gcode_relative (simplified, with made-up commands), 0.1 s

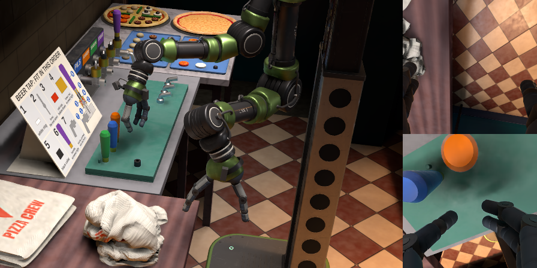R 490 108 85, 1 -1 -100, -34 -94 1, 30, tips 0 -24 145, 12 23 146, -12 23 146. L 183 517 102, 10 17 -98, -100 -1 -10, 126, tips 0 75 145, 12 -74 147, -12 -74 147. Base. Camera 107 1697 994, 9 -86 -50, -99 -14 6

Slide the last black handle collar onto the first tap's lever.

T1 G91 G1 X-6.8 Y20.0 Z-6.2 A0.0 B0.2 C0.1 S30.4
T2 G91 G1 X0.0 Y0.3 Z-0.2
